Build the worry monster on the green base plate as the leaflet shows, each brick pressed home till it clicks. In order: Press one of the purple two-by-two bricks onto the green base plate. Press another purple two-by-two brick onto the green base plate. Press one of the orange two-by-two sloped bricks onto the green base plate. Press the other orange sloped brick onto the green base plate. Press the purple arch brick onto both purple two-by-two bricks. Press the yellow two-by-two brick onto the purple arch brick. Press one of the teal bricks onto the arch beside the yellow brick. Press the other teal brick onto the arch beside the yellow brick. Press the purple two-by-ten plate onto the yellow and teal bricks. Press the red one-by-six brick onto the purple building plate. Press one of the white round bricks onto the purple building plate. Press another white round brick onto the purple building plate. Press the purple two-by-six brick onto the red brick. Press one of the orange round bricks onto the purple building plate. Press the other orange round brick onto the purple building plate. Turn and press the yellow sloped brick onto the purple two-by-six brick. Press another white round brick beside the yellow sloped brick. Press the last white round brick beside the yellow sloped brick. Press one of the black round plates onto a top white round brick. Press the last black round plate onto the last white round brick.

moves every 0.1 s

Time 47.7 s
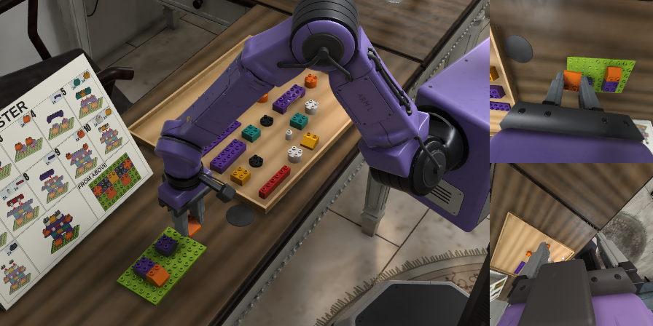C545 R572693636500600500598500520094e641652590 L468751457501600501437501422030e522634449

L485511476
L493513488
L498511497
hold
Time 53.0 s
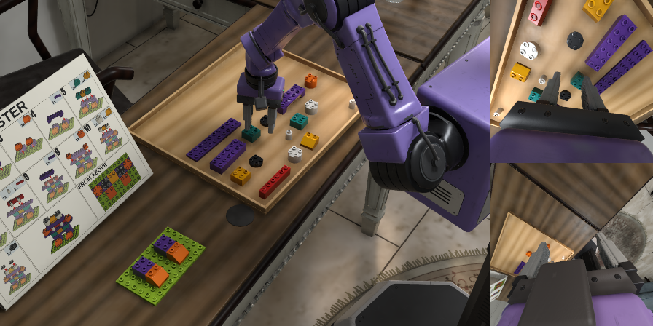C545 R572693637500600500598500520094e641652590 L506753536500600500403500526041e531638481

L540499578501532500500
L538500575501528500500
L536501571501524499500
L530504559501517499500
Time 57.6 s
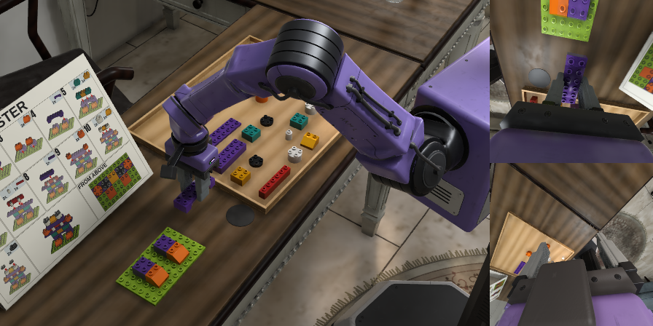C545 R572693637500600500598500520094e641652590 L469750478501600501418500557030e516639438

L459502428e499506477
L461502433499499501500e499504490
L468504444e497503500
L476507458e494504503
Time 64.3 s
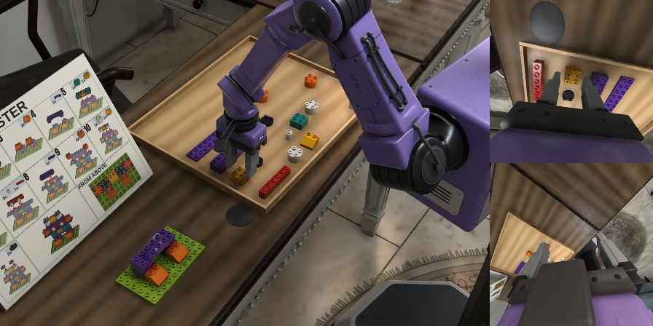C545 R572693637500600500598500520094e641652590 L494756504500600500419500559041e527634468

L500515501
L500519501
L499517502e495507510
L499511501500501500500e498504507
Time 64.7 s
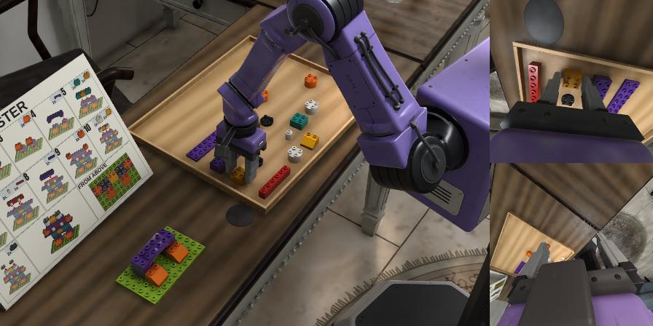C545 R572693637500600500598500520094e641652590 L493761504500600500419500559041e525637471

L500506500500501500460
hold
hold
hold
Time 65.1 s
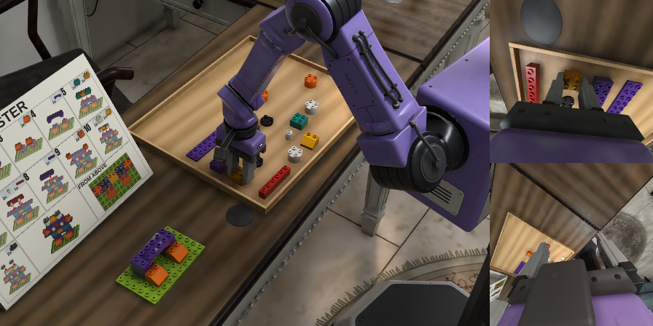C545 R572693637500600500598500520094e641652590 L493762504500600500420500559030e525637472

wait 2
L500491500
L498480497
L489469486500499500500
L478467471
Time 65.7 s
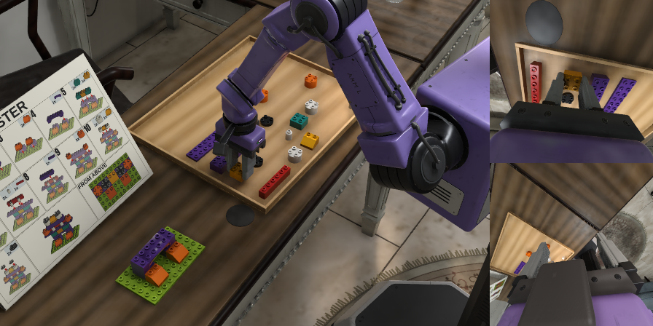C545 R572694637500600500598500520094e641652590 L493757503500600500419500559030e527634469

L465474454
L456483443500499500500
L451490436499498500500
L449493434499497500500
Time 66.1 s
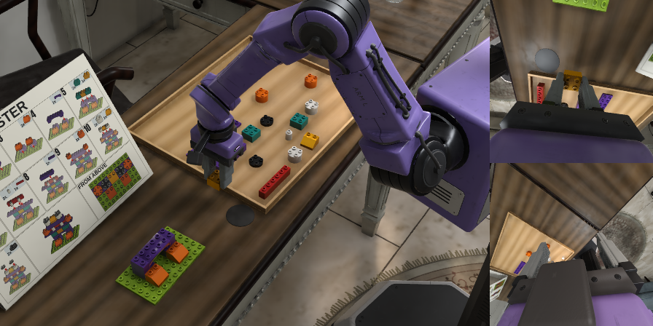C545 R572693637500600500598500520094e641652590 L480749487500600501419500558030e525632454

L449494433
L450494433499498500500
L451495435499498500500e488511469
L454496439e488511481
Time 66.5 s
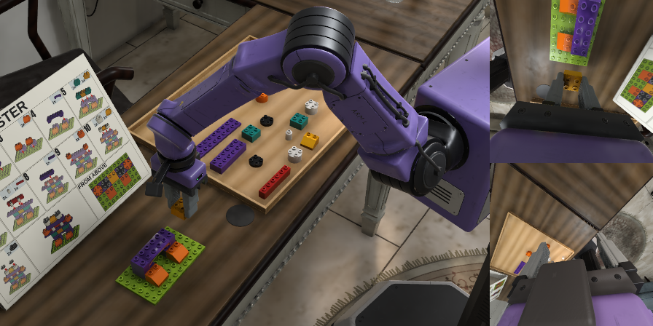C545 R572693637500600500598500520094e641652590 L463747465501600501417500556030e520636440

L462500449e489510489
L471504462499499501500
L483509477
L491512489
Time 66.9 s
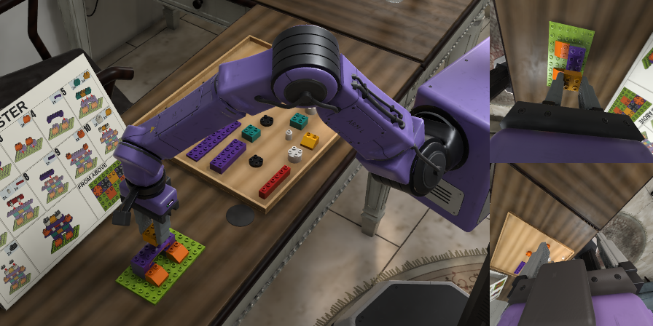C545 R572693637500600500598500520094e641652590 L453747451501600500417501555030e515639437

L497510497
L499507500
hold
hold
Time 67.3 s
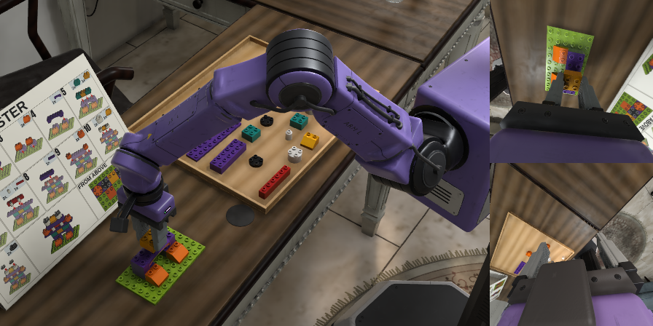C545 R572693637500600500598500520094e641652590 L452750450500600500416500555030e514641437

hold
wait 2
L500503502495500499500
L499504505490500498500
L499506505490500498500
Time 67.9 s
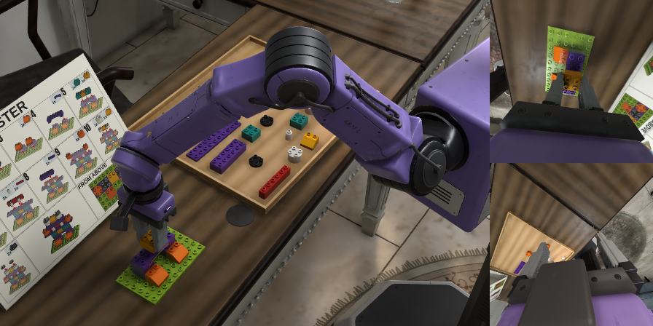C545 R572693636500600500598500520094e641652590 L452750450501600496416503555030e513641440

L500506504
L501505500
L501503496
L501502495506500501500
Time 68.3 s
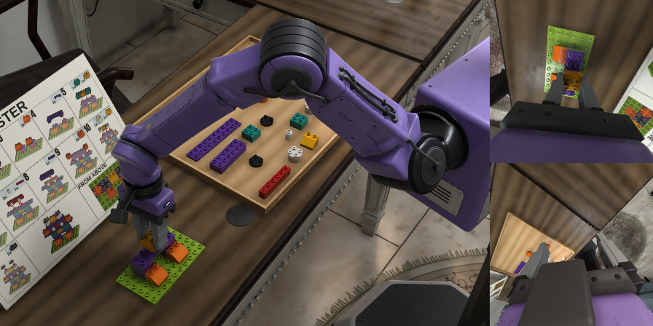C545 R572693637500600500598500520094e641652590 L452752451502599490416507554030e512642444

L500504496511500502500
L500506498511500502500
L500509499
L501510499
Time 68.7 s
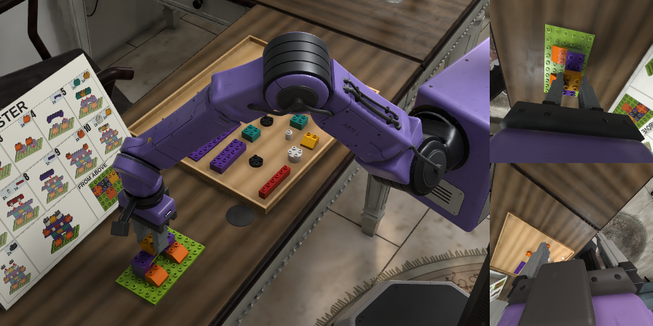C545 R572693636500600500598500520094e640652590 L452752450500600501416499555030e513642436

L500512500
hold
hold
hold
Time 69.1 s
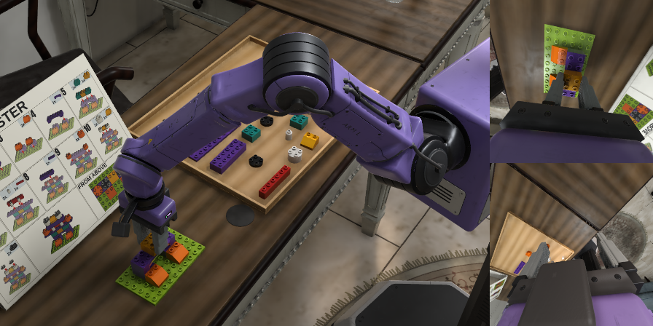C545 R573693637500600500598500520094e641652590 L452753450500600500416499555030e512642437

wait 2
L500506500
L501503499
L501502499
L501502499500500500511
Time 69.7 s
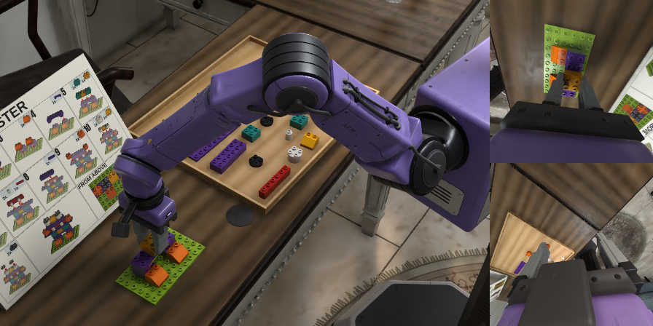C545 R572694637500600500598500520094e641652590 L452753450500600500416500555030e513642436

hold
L500502500
hold
hold
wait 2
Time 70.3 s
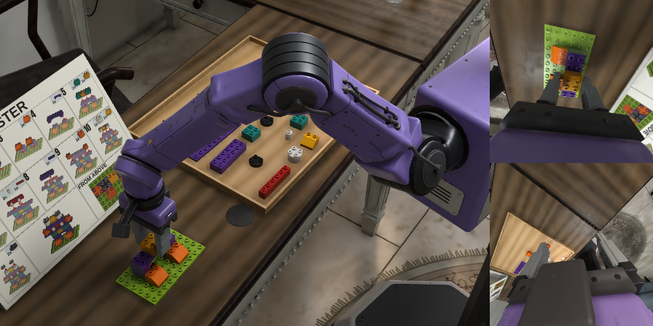C545 R572693637500600500598500520094e641652590 L452753450500600500416500555041e513642437

L501491501
L504481505
L515476519
L528478535
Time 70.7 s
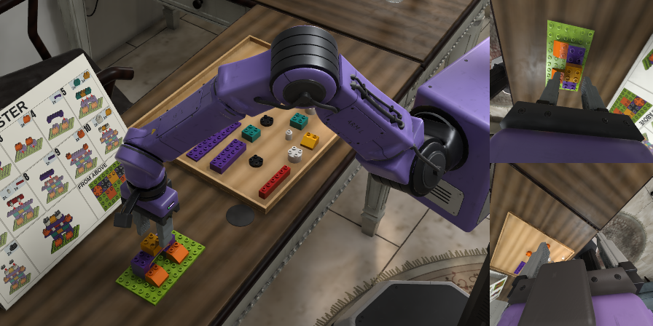C545 R572693636500600500598500520094e640652590 L454747453499600500416499555041e516639437

L540487551
L546495560
L549501564
L550504564
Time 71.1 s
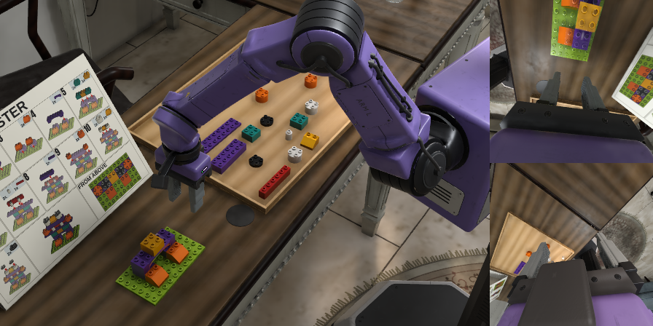C545 R572693637500600500598500520094e641652590 L467745470499600500416499555041e524633446

L551506564
L551507565
L551508566e522496539
L551508566501501499500e523498539
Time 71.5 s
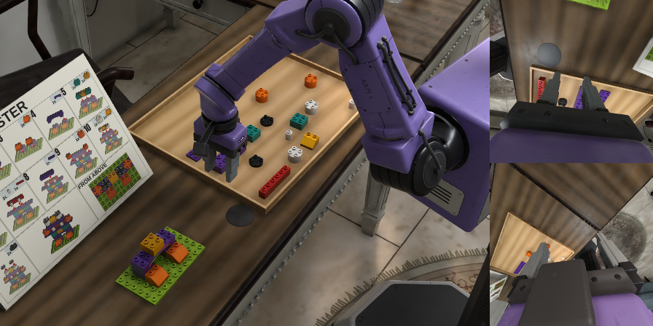C545 R572693637500600500598500520094e641652590 L485747494499600500416499555041e530630459

L551508565
L551507565
L551507565
L551507566
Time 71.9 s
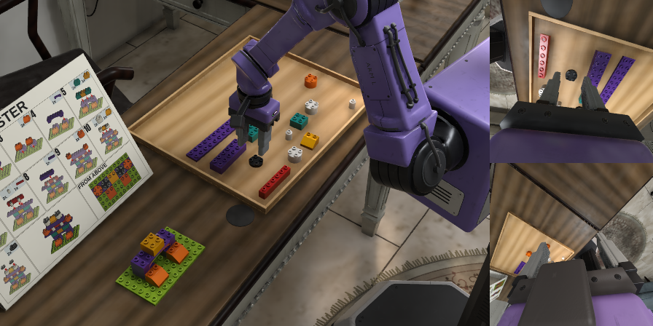C545 R572693637500600500598500520094e640652590 L502748515499600500417500555041e538631472

L551508567
L551508566
L550508564500500499500e517514532
L546508559e507515526
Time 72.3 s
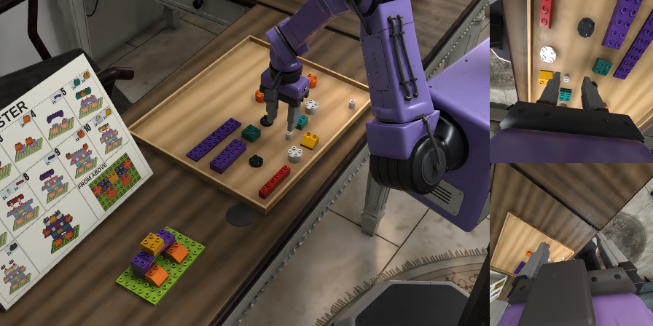C545 R572693637500600500598500520094e640652590 L519751536499600499417500555041e546635485

L538510549e498514521
L528512537e493513516
L516513522e493510511
L508513511
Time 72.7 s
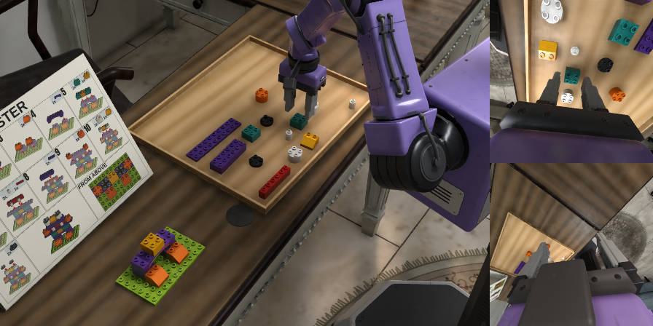C545 R572694637500600500598500520094e641652590 L527754548500600499417500555041e545640492

L502510504
L500507501
hold
L500503500
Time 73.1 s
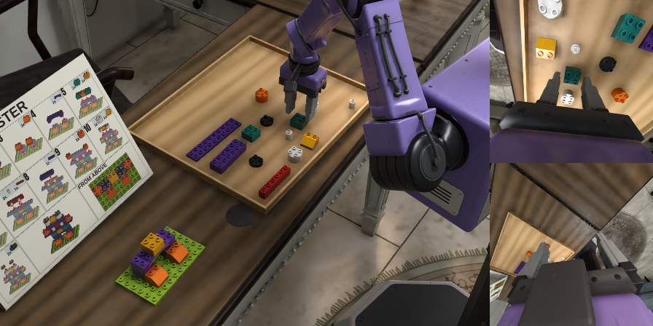C545 R572693637500600500598500520094e641652590 L528756548500600500417500555041e544641493

L500502500
hold
hold
L500508500
L500515501
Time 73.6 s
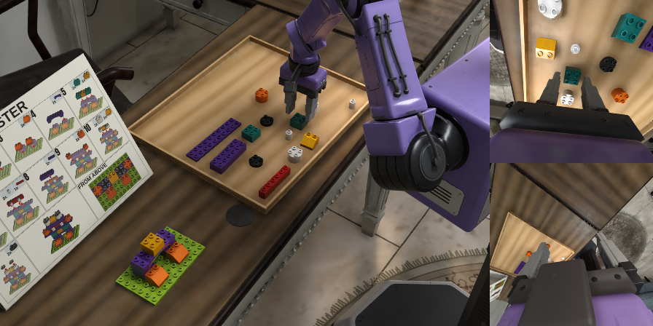C545 R572693637500600500598500520094e641652590 L528757548500600500417500555041e544641493

L500519501e491508505
L499517501e489508504
L500511501
L499506500501501500460
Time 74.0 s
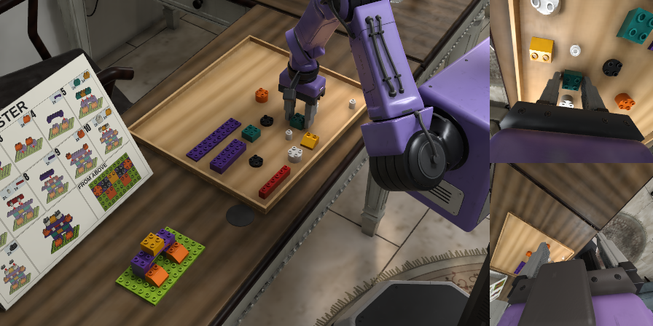C545 R572694637500600500598500520094e641652590 L528762549500600500417500555041e541645496

hold
hold
hold
hold
hold
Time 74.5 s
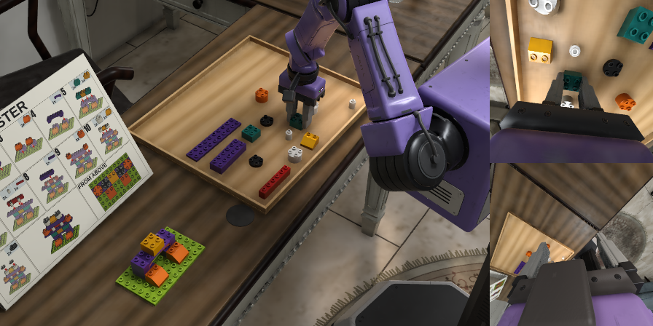C545 R572693637500600500598500520094e641652590 L528762549500600500417500556030e541645495

L500491500
L499480498
L490470487
L480467473
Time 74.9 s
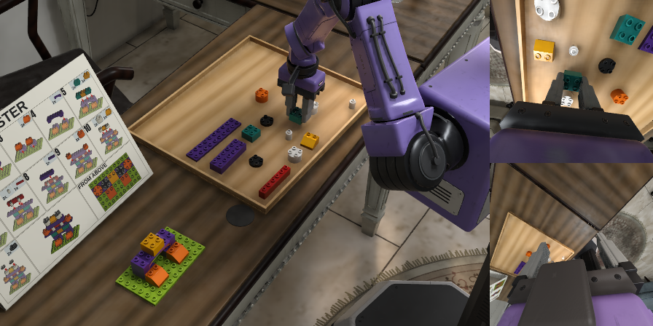C545 R572694637500600500598500520094e640652590 L527757548500600501417500556030e541641492

L467474456
L458483445
L453491438499499500500
L451494436
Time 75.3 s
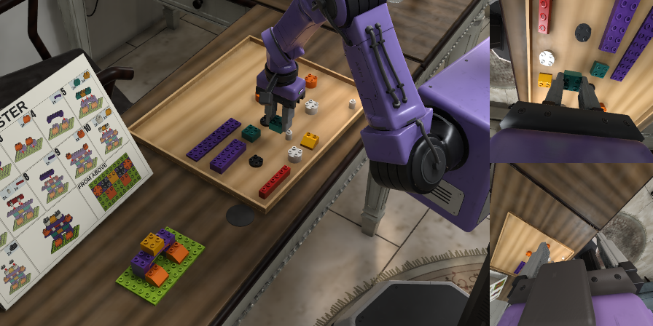C545 R572693637500600500598500520094e640652590 L513749529500600501417500556030e535634478

L451495435
L451494435
L451495435
L451495435
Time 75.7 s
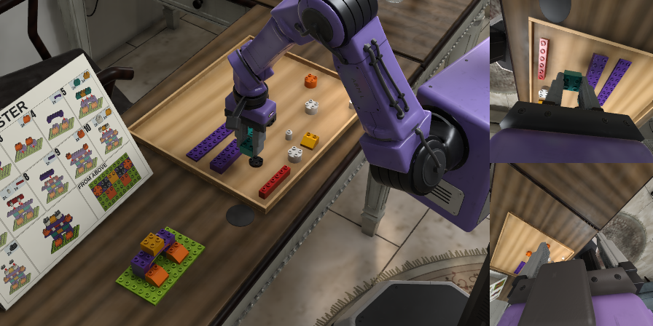C545 R572693637500600500598500520094e641652590 L498747511500600501417500555030e528632462

L451495434
L450495434
L450494435
L450495435
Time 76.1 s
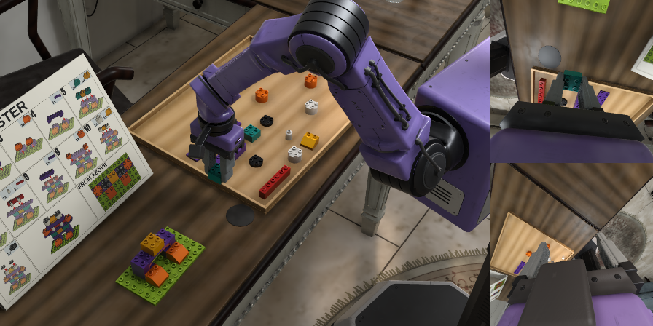C545 R572693637500600500598500520094e641652590 L480745487500600501417500555030e524632446

L450495435e495506466
L450495434e497504481
L450494434e498502496
L450494434e495502506
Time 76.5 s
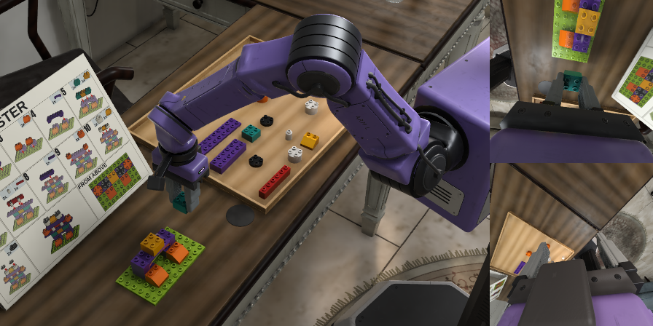C545 R572693636500600500598500520094e641652590 L464743465501600501417500555030e522635437

L451494437e491505510
L454495441e487508510
L462499452e486510504
L472504463
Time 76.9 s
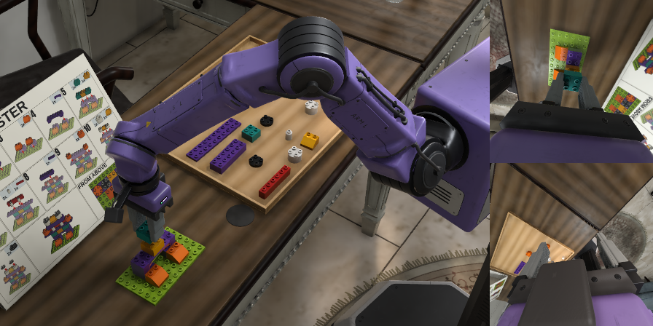C545 R572693637500600500598500520094e641652590 L450742447501600501417500555030e518637439

L484509478
L492512489
L498510497
L499507500
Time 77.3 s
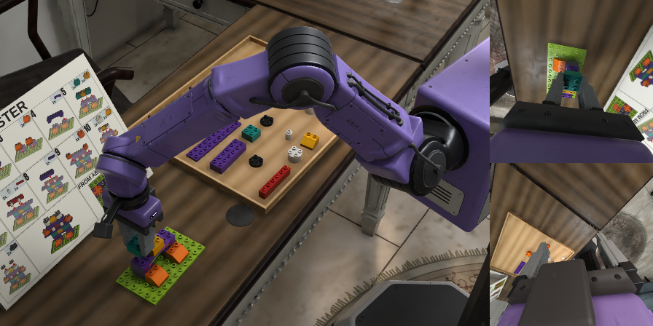C545 R572693637500600500598500520094e641652590 L447745443500600500417500555030e514640438

hold
hold
hold
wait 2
L502506499504499500500
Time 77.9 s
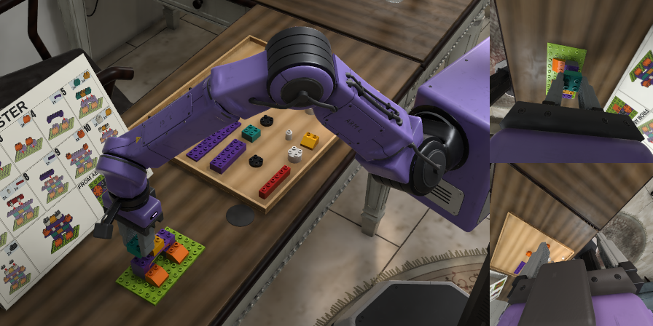C545 R572693637500600500598500520094e641652590 L447745443500600500417500555030e514641438

L502512498507498501500e500502489
L502516497509498501500e499505486
L501517498509499502500e498505488
L501514499e498504493
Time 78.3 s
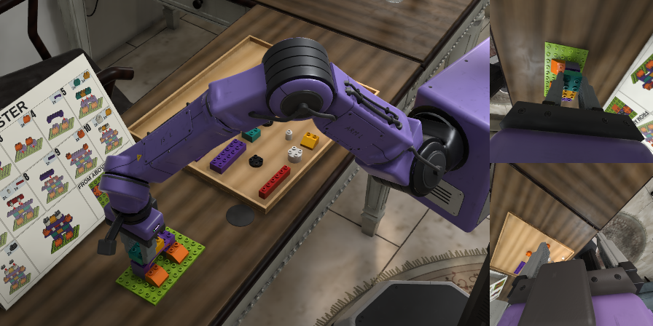C545 R572693636500600500598500520094e640653590 L447749442499600508416494554030e513642434

L501511500504500501500e498502499
L500506502e498500506
L499503504499500500500e498499511
L499502504494500499500e497498523
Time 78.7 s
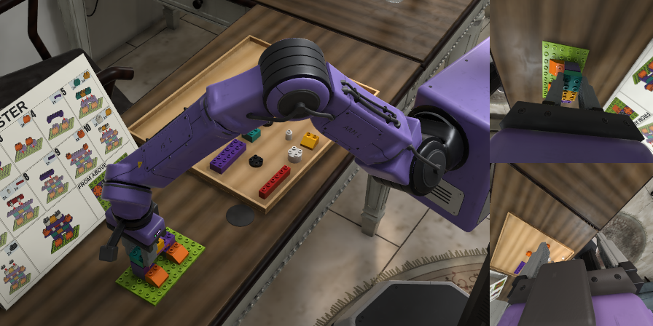C545 R572693637500600500598500520094e641652590 L447752443498599511416492553030e512643435

L500503503489500498500
L500506502490500498500
L500508502
L500510501
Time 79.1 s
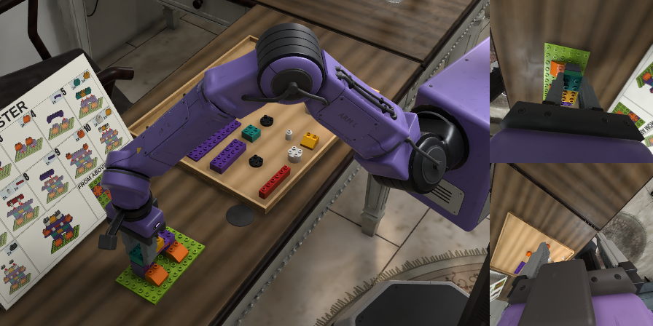C545 R572694637500600500598500520094e641652590 L447752444500600501416499554030e511643443

L500511500
hold
L500509500500500499500
hold
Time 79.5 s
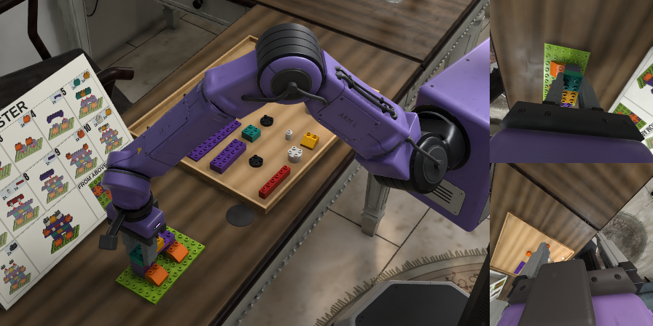C545 R573693637500600500598500520094e641652590 L447753444500600500416500554030e510644444

hold
hold
L500505500
L500503500
L500502500
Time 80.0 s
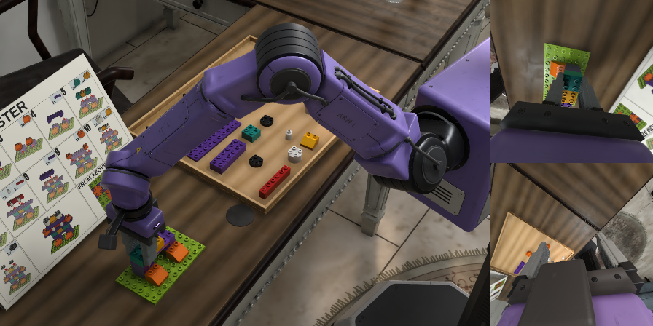C545 R572694637500600500598500520094e641652590 L447753444500600500416500554030e510644444

L500502500501500500511
hold
hold
hold
hold
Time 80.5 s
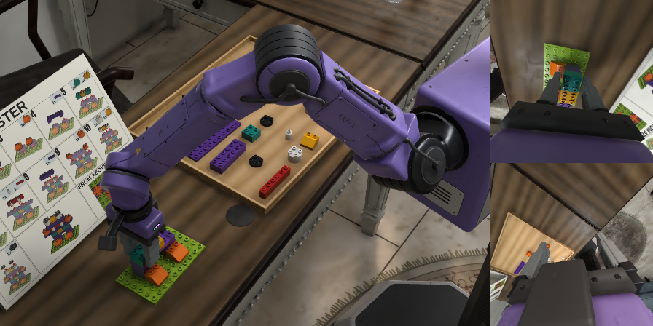C545 R572693637500600500598500520094e641652590 L447753444500600501416500554041e510643444

hold
L501491501
L503482505
L511476520
